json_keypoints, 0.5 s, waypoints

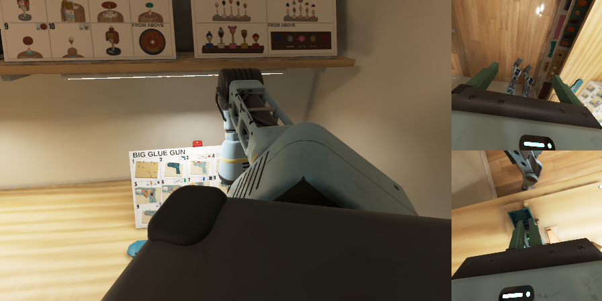R 114 -371 47, -16 31 -94, 89 45 0, 11. L 456 252 429, 0 -1 -100, 41 -91 1, 110. Base. Head -70 34. Camera 72 -83 660, 28 -78 -55, -94 -34 0
{"right": {"points": [133.6, -408.3, 159.1, 100.5, -377.6, 46.8, 128.1, -363.7, 46.7]}, "left": {"points": [455.6, 252.9, 548.6, 482.4, 192.9, 429.0, 429.1, 311.5, 428.2]}, "base": [0.0, 0.0, 0.000], "head": [-1.226, 0.585]}

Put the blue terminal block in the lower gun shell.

{"right": {"points": [133.6, -407.3, 157.1, 102.0, -376.4, 44.7, 127.2, -363.8, 44.6]}, "left": {"points": [455.5, 252.6, 548.8, 482.3, 192.6, 429.1, 429.0, 311.2, 428.4]}, "base": [-0.1, -0.1, 0.000]}
